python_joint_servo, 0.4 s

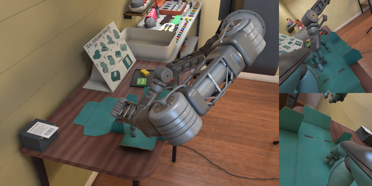R joints 12 28 -53 99 35 -47 -14, 393 -24 857, 0 1 -100, 49 87 1, 67, tips 15 8 124, 21 89 126, 4 91 125, -12 91 122. L joints 52 65 -90 108 107 -35 -69, 383 189 950, 2 -11 -99, -5 99 -11, 29, tips 16 -16 107, 16 -77 108, 6 -43 74, -10 -40 66. Torso joints 610. Base. Camera 71 1099 1741, 26 -80 -54, -95 -30 -2
right.servo_j([0.208, 0.497, -0.917, 1.725, 0.619, -0.823, -0.250])
right.gripper.move(0.067)
right.move_thumb(0.015, 0.008, 0.124)
right.move_index(0.021, 0.089, 0.126)
right.move_middle(0.004, 0.091, 0.125)
right.move_ring(-0.012, 0.091, 0.122)
left.servo_j([0.909, 1.143, -1.570, 1.893, 1.873, -0.615, -1.201])
left.gripper.move(0.029)
left.move_thumb(0.016, -0.016, 0.107)
left.move_index(0.016, -0.077, 0.108)
left.move_middle(0.006, -0.043, 0.074)
left.move_ring(-0.010, -0.040, 0.066)
torso.move(0.610)
base.move(0.000, 0.000, 0.000)

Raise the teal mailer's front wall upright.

right.servo_j([0.189, 0.506, -0.924, 1.701, 0.628, -0.779, -0.272])
right.gripper.move(0.071)
right.move_thumb(0.016, 0.004, 0.124)
right.move_index(0.021, 0.090, 0.126)
right.move_middle(0.004, 0.090, 0.126)
right.move_ring(-0.012, 0.092, 0.122)
left.servo_j([0.901, 1.164, -1.567, 1.908, 1.881, -0.620, -1.213])
left.move_thumb(0.016, -0.017, 0.107)
torso.move(0.609)
